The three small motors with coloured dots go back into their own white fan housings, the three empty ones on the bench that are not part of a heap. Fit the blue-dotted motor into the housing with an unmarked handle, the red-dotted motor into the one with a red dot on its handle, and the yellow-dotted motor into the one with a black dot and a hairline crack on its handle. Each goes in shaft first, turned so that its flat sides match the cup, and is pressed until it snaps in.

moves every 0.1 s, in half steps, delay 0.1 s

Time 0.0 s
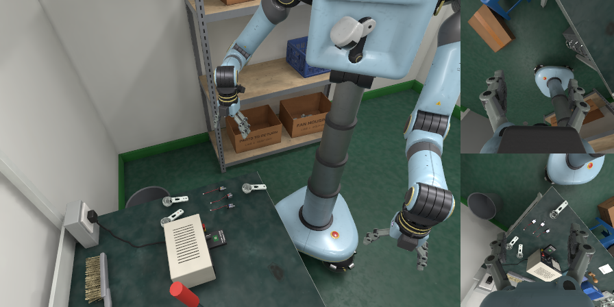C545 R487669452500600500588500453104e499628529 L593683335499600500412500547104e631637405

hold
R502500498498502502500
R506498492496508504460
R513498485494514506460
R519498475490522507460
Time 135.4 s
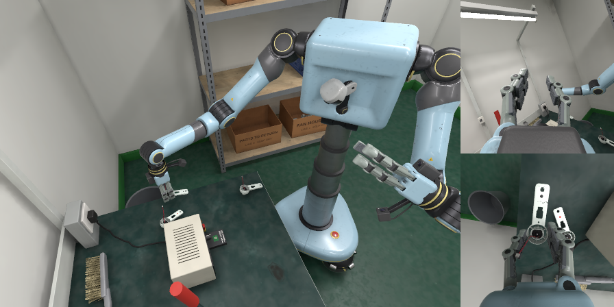C545 R417719418496600501546503411039e479662470 L559602352419456539521539590036e636675385

R490542505504510502500
R496538502
R498526500500500502500
R500514500
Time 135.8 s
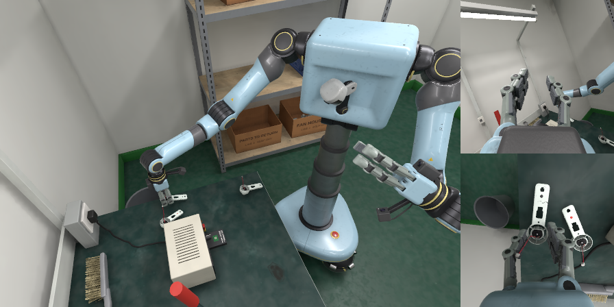C545 R415726419496600504542505409039e480661467 L559602352419456539521539589036e636675385

hold
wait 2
R500500500
hold
R500502500
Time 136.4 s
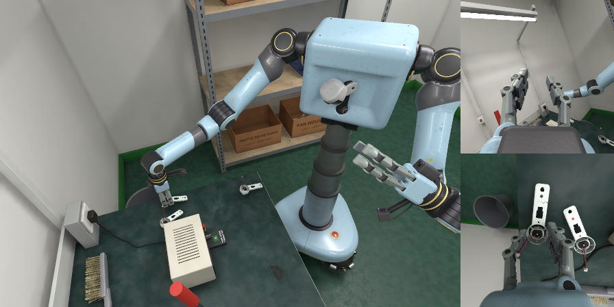C545 R415728419495600503542505409039e480661466 L559602352419455539521539589036e636675385

R500504500
R502504500
R502504500
R500504500
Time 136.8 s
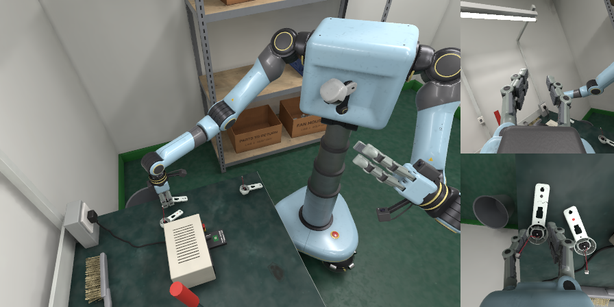C545 R415729419495600503542505409039e480661466 L559602352419455539521539589036e636675385

R500504500
R500504500
R500498500
hold
hold
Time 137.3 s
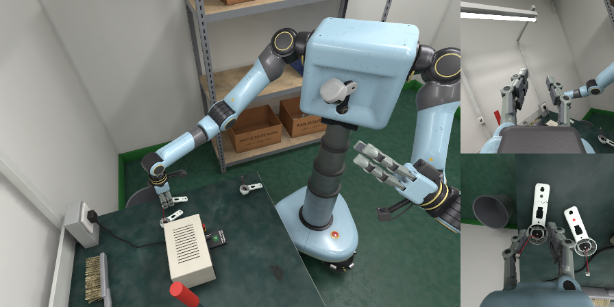C545 R415729419495600503542505409039e480660466 L559602352419455539521539589036e636675385

R502500502
hold
hold
R500500500500500500516
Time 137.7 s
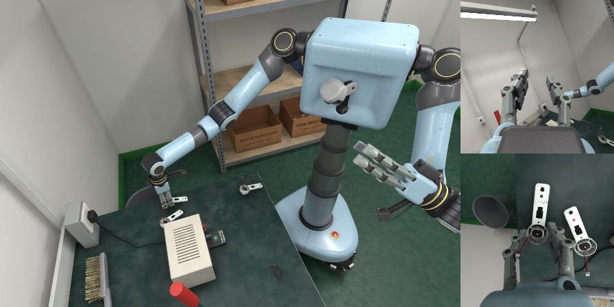C545 R415729419495600503542505409039e480661466 L559602352419455539521539589036e636675385

hold
hold
hold
hold
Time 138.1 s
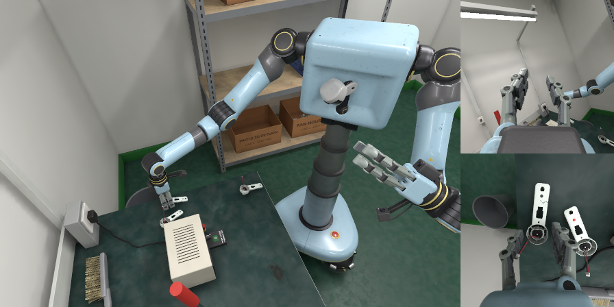C545 R415729419495600503542505409055e480660466 L559602352419455539521539589036e636675385

R502494500
R502488500
R500478502
R500468502
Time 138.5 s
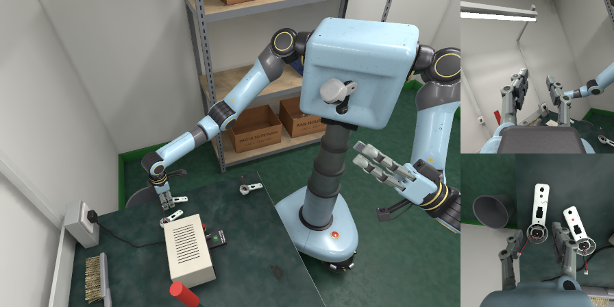C545 R415728419495600503542505409056e480661467 L559602352419455539521539589036e636675385

R502462500
R502458500
R502456500
R502456500
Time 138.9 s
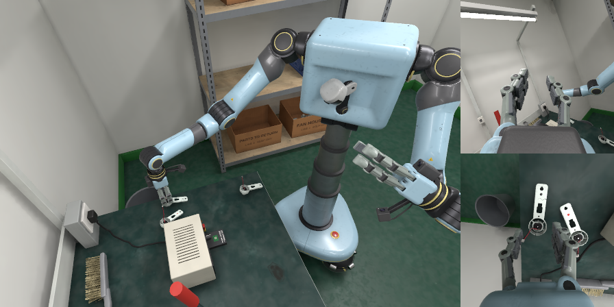C545 R415719419495600503542505409056e479661469 L559602352419455539521539589036e636675385

R500450500
R500440500
R500430502
R500426502
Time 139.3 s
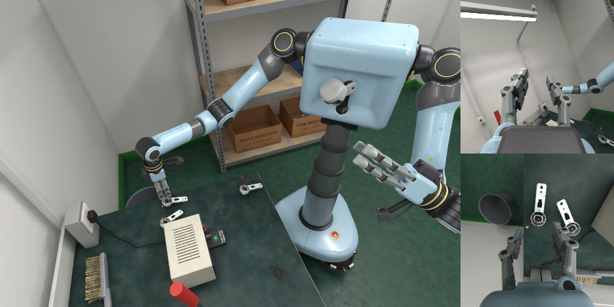C545 R416707419495600503542505409056e477659470 L559602352419455539521539589036e636675385

R500436500
R500454500
R500476500
R500490500
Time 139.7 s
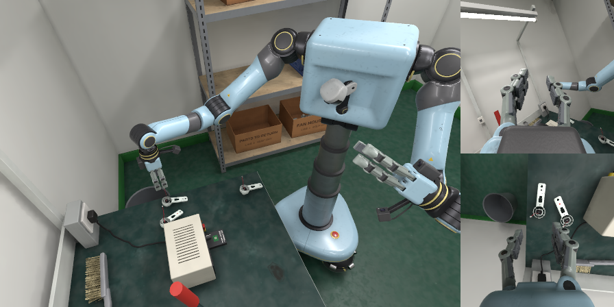C545 R416695419495600503542505409055e475656470 L559602352419455539521539589036e636675385

hold
hold
hold
hold
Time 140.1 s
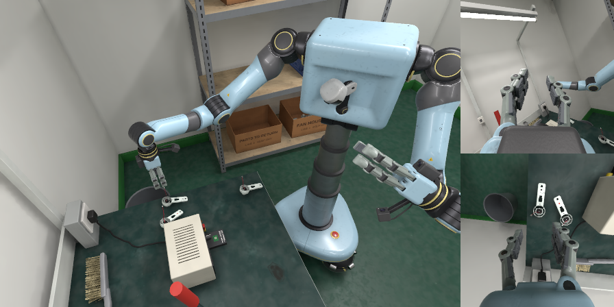C545 R416695419495600503542505409055e475656470 L559602352419455539521539589036e636675385

hold
hold
hold
hold
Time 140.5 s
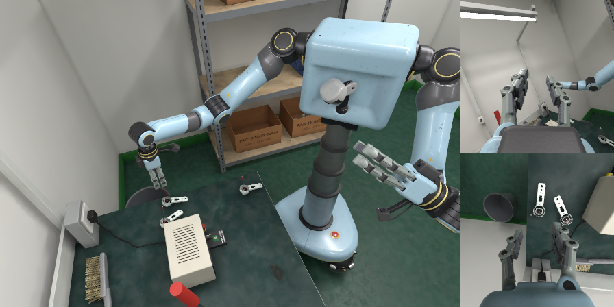C545 R416695419495600503542505409055e475656470 L559602352419455539521539589036e636675385

hold
hold
hold
hold
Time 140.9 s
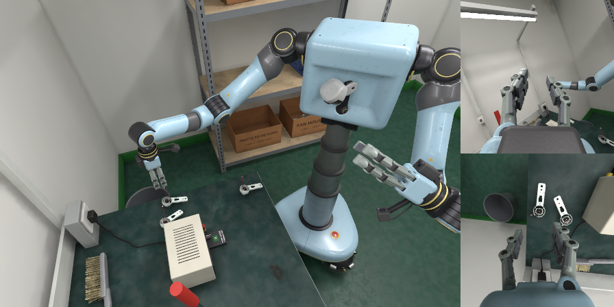C545 R416695419495600503542505409055e475656470 L559602352419455539521539589036e636675385

done
